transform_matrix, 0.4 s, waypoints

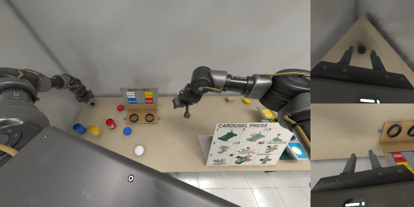R 539 21 205, 31 18 -93, -53 85 -1, 38. L 456 734 58, 21 27 -94, 80 -60 0, 51. Base. Head 20 52. Camera 121 27 729, 58 21 -78, 34 -94 0
right matrix: -0.788 -0.534 0.307 0.539 -0.503 0.845 0.181 0.021 -0.356 -0.012 -0.934 0.205; gripper: 0.038
left matrix: 0.564 0.799 0.206 0.456 0.751 -0.601 0.273 0.734 0.342 0.001 -0.940 0.058; gripper: 0.051
base: 0.000 0.000 0.000
head: 0.350 0.902

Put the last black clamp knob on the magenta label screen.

right matrix: -0.788 -0.535 0.307 0.539 -0.503 0.845 0.181 0.021 -0.356 -0.012 -0.935 0.204
left matrix: 0.571 0.794 0.210 0.457 0.746 -0.609 0.271 0.734 0.343 0.002 -0.939 0.022
head: 0.348 0.902
